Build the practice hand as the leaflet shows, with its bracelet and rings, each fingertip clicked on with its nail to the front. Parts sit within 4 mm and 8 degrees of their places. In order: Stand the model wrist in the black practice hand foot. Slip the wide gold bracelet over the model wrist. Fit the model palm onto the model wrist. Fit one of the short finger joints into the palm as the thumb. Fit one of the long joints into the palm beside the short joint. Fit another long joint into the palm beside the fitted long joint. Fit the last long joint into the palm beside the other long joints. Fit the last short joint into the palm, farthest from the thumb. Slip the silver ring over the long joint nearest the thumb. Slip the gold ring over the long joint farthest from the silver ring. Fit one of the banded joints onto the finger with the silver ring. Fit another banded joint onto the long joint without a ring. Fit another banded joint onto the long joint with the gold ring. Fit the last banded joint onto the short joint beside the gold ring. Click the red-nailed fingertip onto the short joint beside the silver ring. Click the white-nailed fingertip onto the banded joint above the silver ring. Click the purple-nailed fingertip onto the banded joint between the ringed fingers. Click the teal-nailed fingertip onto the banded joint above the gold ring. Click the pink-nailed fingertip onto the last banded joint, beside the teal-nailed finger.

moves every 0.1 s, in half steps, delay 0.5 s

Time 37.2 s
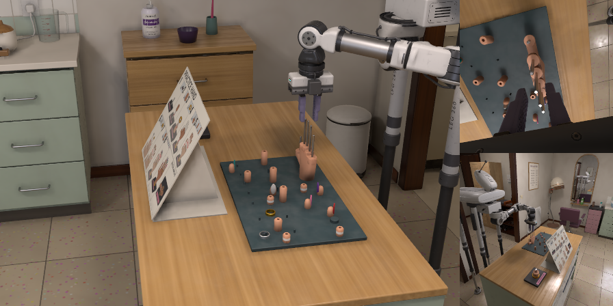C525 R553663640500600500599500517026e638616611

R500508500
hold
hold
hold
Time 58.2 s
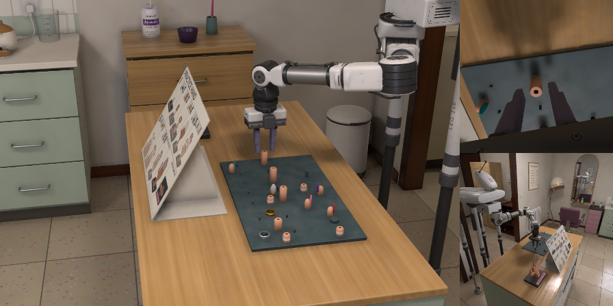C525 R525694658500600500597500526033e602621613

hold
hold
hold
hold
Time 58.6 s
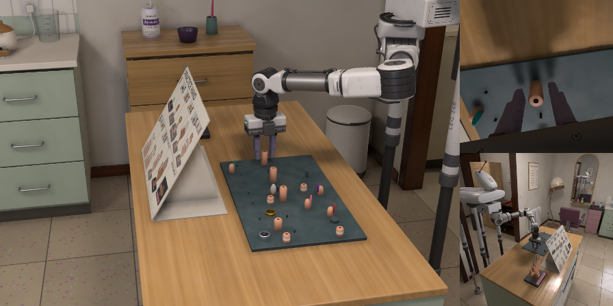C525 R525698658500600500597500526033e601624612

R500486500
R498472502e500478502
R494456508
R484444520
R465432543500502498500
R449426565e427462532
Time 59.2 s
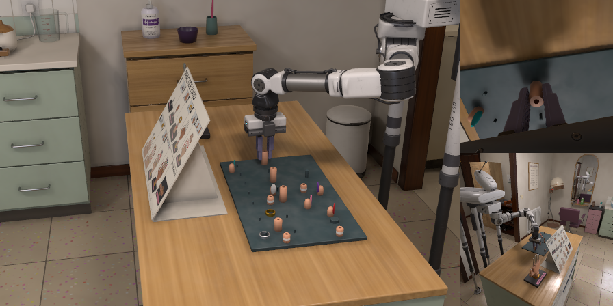C525 R525699658500600500597500526019e601625612

R438422581500504500500e417458542
R434422585e415458550
R432422587
R432420587500502500500
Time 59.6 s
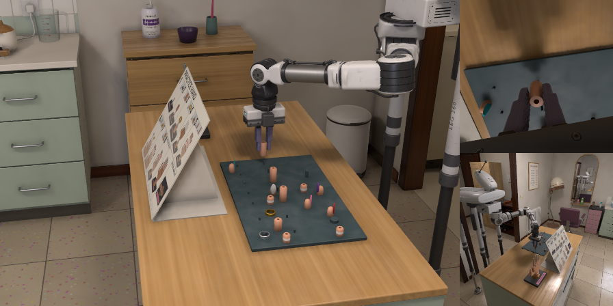C525 R523690659499600500597501526019e600620613

R432422589500504500500e418468570
R430426591e420466580
R428434592500502502500e422470588
R426444596500504502500e422478596
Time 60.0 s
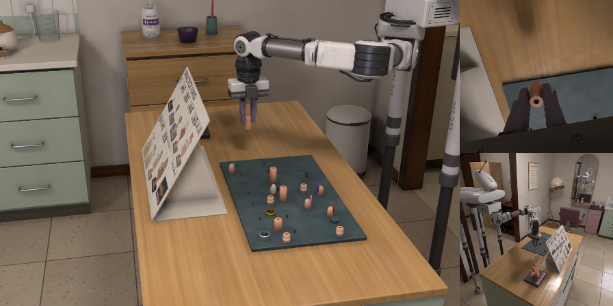C525 R511675675500600500597500524019e584612621

R424448598e426484604
R422450600500504500500e430488617
R422452600e437490627
R422458598500502502500e445494635
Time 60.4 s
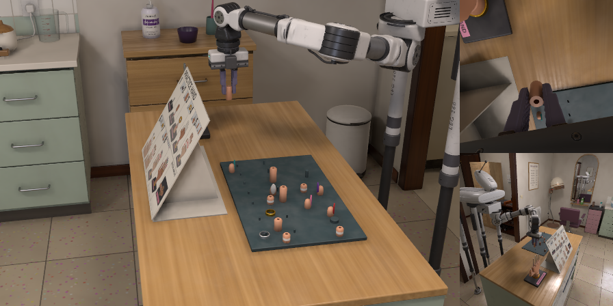C525 R497658693500600500598500522019e567605636

R428470590500502502500e457502635
R438484577498502502500
R455494553498502502500
R471498531
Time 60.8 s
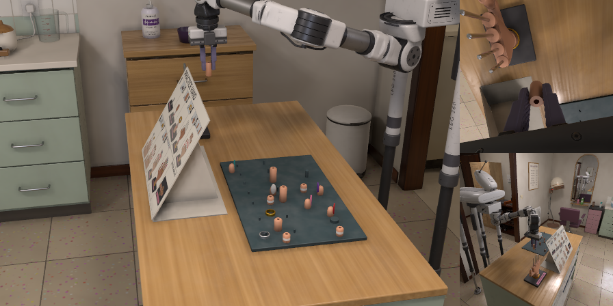C525 R481647713501600500598499520019e551601658

R486500514
R494500506
hold
hold
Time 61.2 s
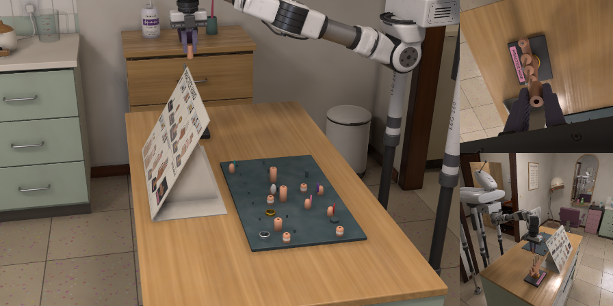C525 R467640732501600500598499518019e541602686

hold
R500512496
R500524494
R500530494
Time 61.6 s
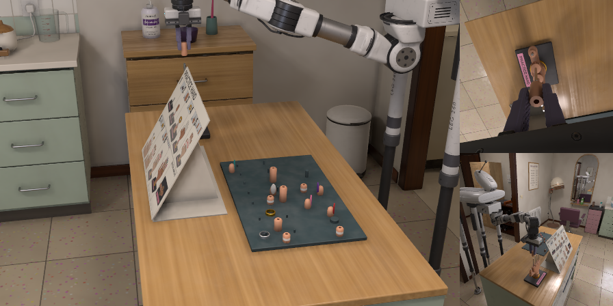C525 R463639737500600500598500518019e540603695

R500526496
R500522498
R500518500
hold
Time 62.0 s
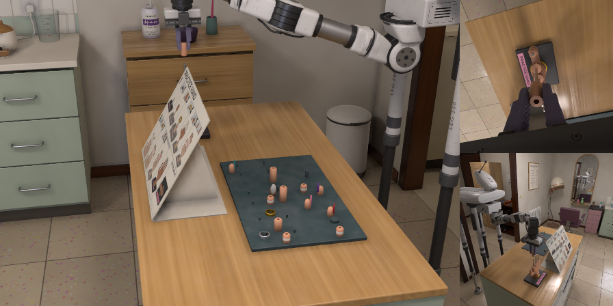C525 R463641736500600500598500517019e540604694

hold
R500500500
hold
R500502500
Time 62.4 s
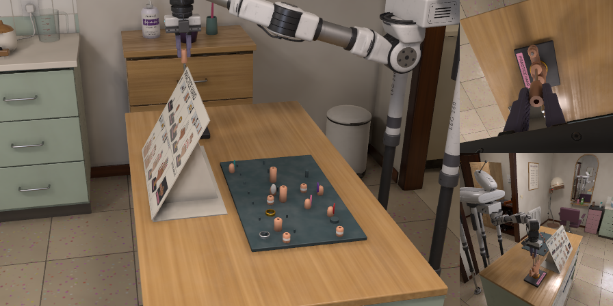C525 R463646736500600500598500518019e539606692

R500510500
R500522500
R500542500e500512484
R500558500
R500562500
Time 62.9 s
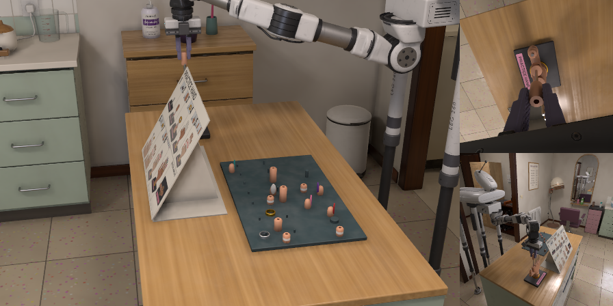C525 R463647736500600500598500518019e539606691

R500556500
R500542500
R500526500500500502511
R500514500
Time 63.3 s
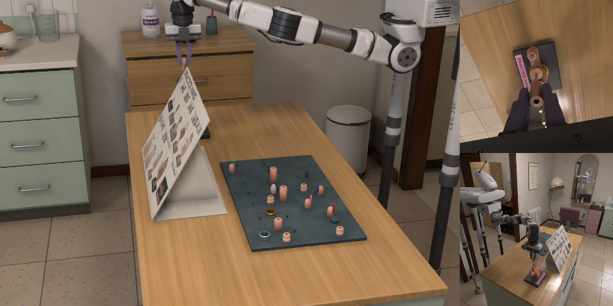C525 R463653736500600500598500518019e539608690

R500506500
hold
hold
hold
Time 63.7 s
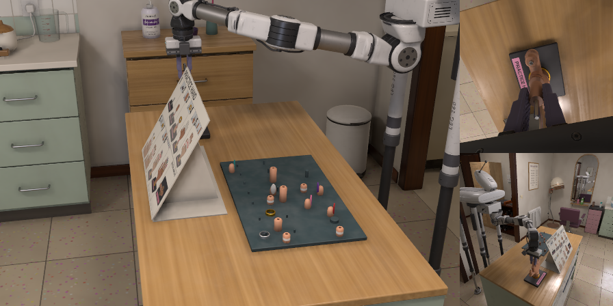C525 R463664736500600500598500518019e538613687

hold
hold
hold
R500486500
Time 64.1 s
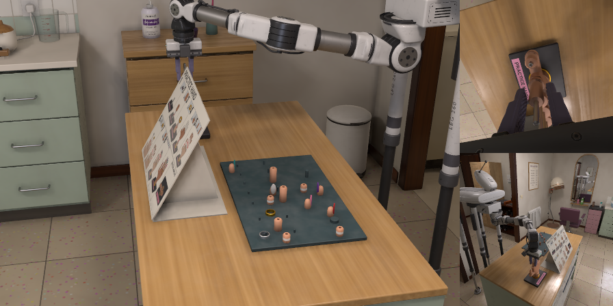C525 R463665736500600500598501518030e538614686

R500470500
R500442500e506470512
R502424498500500498504e510460518
R508424488
R517442474500498500500
R525466457500496500500
R533482441500494500500
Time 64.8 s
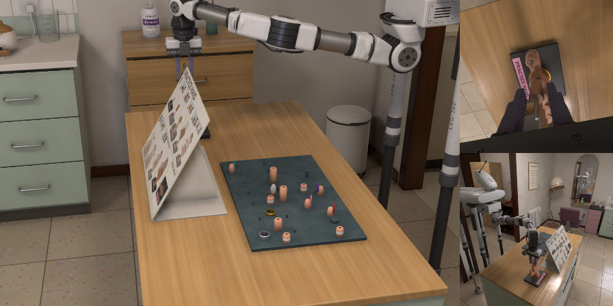C525 R463662736499600500598501517030e538613686

R548498423500492500500e532484399
R558510407500490500500e547486381
R566520393500490498500e557492377
R570526389502490498500e565498379
